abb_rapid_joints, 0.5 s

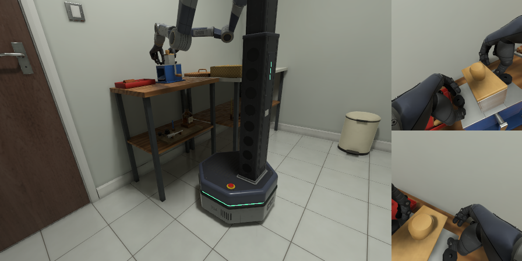R joints 23 46 -63 68 25 -52 44, 638 -65 946, 6 26 -96, 100 -2 6, 35, tips 17 22 124, 24 72 125, 6 73 125, -10 41 66, -21 39 60. L joints 8 25 -28 81 9 -61 26, 589 67 945, 7 -26 -96, -100 -2 -7, 36, tips 15 -21 124, 24 -72 125, 6 -73 125, -10 -41 66, -22 -39 59. Torso joints 702. Base. Camera -515 917 950, 64 -68 -37, -74 -67 -6
T_ROB_R: MoveAbsJ [22.8,45.9,-63.4,68.5,25.3,-51.7,44.1], vmax, fine, tool0;
T_ROB_R: g_MoveTo 35.4;
T_ROB_R: Set_thumb [16.9,22.2,124.2];
T_ROB_R: Set_index [24.1,72.3,125.1];
T_ROB_R: Set_middle [5.9,72.7,125.1];
T_ROB_R: Set_ring [-9.8,40.6,65.6];
T_ROB_R: Set_little [-21.1,38.9,59.7];
T_ROB_L: MoveAbsJ [7.9,25.5,-27.6,81.3,8.9,-60.6,26.1], vmax, fine, tool0;
T_ROB_L: g_MoveTo 36.4;
T_ROB_L: Set_thumb [15.1,-21.0,124.4];
T_ROB_L: Set_index [23.8,-72.3,125.3];
T_ROB_L: Set_middle [6.2,-72.6,125.4];
T_ROB_L: Set_ring [-9.9,-40.6,66.4];
T_ROB_L: Set_little [-21.5,-39.4,59.5];
Set_torso [702.4];
Set_base [0.0,0.0,0.0];

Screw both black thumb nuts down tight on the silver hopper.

T_ROB_R: MoveAbsJ [32.6,39.5,-67.1,80.1,22.2,-55.2,42.6], vmax, fine, tool0;
T_ROB_R: g_MoveTo 37.6;
T_ROB_R: Set_thumb [13.4,19.3,124.5];
T_ROB_R: Set_index [24.1,72.4,125.0];
T_ROB_R: Set_middle [5.9,72.6,125.1];
T_ROB_R: Set_ring [-9.9,40.6,65.0];
T_ROB_R: Set_little [-20.9,38.8,59.8];
T_ROB_L: MoveAbsJ [8.0,25.4,-27.6,81.3,8.9,-60.6,26.1], vmax, fine, tool0;
T_ROB_L: g_MoveTo 36.7;
T_ROB_L: Set_thumb [15.6,-20.6,124.9];
T_ROB_L: Set_index [23.7,-72.3,125.3];
T_ROB_L: Set_little [-21.5,-39.5,59.3];
Set_base [0.1,-0.1,0.0];
